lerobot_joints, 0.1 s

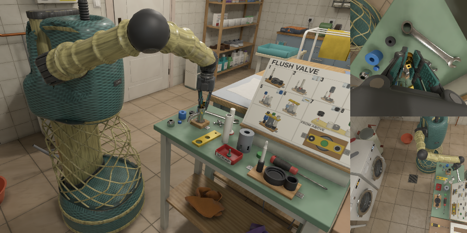R joints 114 12 67 107 109 67 -10, 608 146 72, 0 0 -100, 99 12 0, 15. Torso joints 515. Camera 880 -894 587, -33 81 -48, 92 40 3
{"j1.pos": 113.8, "j2.pos": 12.2, "j3.pos": 66.9, "j4.pos": 107.4, "j5.pos": 108.5, "j6.pos": 67.3, "j7.pos": -10.4, "grip.pos": 14, "t1.pos": 515.4}

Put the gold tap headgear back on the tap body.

{"j1.pos": 113.2, "j2.pos": 14.1, "j3.pos": 70.8, "j4.pos": 107.5, "j5.pos": 108.5, "j6.pos": 71.5, "j7.pos": -35.6, "grip.pos": 0, "t1.pos": 515.3}
